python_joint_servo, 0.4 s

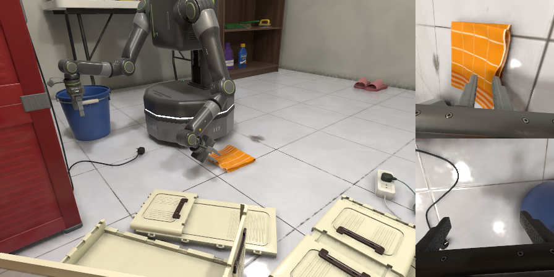R joints 37 -9 67 -5 -102 13, 581 -95 230, 0 0 -100, 0 -100 0, 110. L joints -6 22 66 16 -109 79, 149 428 48, -74 1 -67, 67 0 -74, 23. Torso joints 164. Camera 820 1244 634, -55 -72 -42, -79 61 -1
right.servo_j([0.648, -0.156, 1.162, -0.081, -1.789, 0.224])
right.gripper.move(0.110)
left.servo_j([-0.109, 0.391, 1.159, 0.281, -1.902, 1.384])
left.gripper.move(0.023)
torso.move(0.164)

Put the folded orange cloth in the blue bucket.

left.servo_j([-0.154, 0.446, 1.389, 0.381, -1.945, 1.443])
